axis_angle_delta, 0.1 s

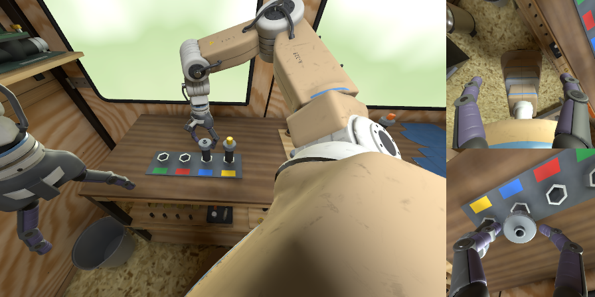R 409 -369 129, -1 0 -100, 99 14 -1, 63, tips 0 -41 146, 0 39 147. L 347 -2 253, 0 0 -100, 0 -100 0, 126, tips 0 75 146, 0 -74 147. Base. Head -52 45. Camera 78 -67 541, 43 -56 -71, -79 -62 0

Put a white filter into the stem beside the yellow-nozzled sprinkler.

right position: 0.0 0.0 0.2; gripper: 6.3; thumb: 0.0 0.1 0.0; index: 0.0 0.1 0.0
left position: 0.0 0.0 0.0; rotation: 0.52 -0.85 0.01 0.1
base: 0.0 0.0 0.0
